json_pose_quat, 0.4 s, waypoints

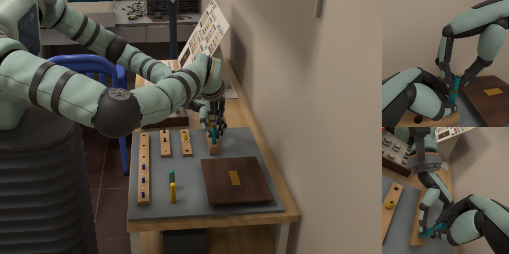R 552 -63 108, -1 -2 -100, 53 85 -2, 0, tips 11 34 103, 21 49 105, 6 45 104. L 551 -55 67, -1 -82 -58, -100 1 0, 6, tips 12 -30 104, 20 -49 105, 5 -49 105. Base. Camera 391 -1082 661, 8 87 -48, 100 -9 0
{"right": {"position": [0.552, -0.063, 0.108], "rotation": [0.000, 0.274, 0.962, -0.011], "gripper": 0.000, "thumb": [0.011, 0.034, 0.103], "index": [0.021, 0.049, 0.105], "middle": [0.006, 0.045, 0.104]}, "left": {"position": [0.551, -0.055, 0.067], "rotation": [0.326, 0.626, -0.630, 0.323], "gripper": 0.006, "thumb": [0.012, -0.030, 0.104], "index": [0.020, -0.049, 0.105], "middle": [0.005, -0.049, 0.105]}, "base": [0.000, 0.000, 0.000]}

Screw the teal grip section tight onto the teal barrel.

{"right": {"position": [0.552, -0.060, 0.109], "rotation": [-0.001, 0.645, 0.764, -0.003], "thumb": [0.014, 0.041, 0.101], "index": [0.019, 0.043, 0.103], "middle": [0.005, 0.043, 0.103]}, "left": {"position": [0.551, -0.056, 0.067], "rotation": [0.327, 0.626, -0.630, 0.323], "gripper": 0.000, "thumb": [0.014, -0.041, 0.101], "index": [0.019, -0.043, 0.103], "middle": [0.005, -0.044, 0.103]}}
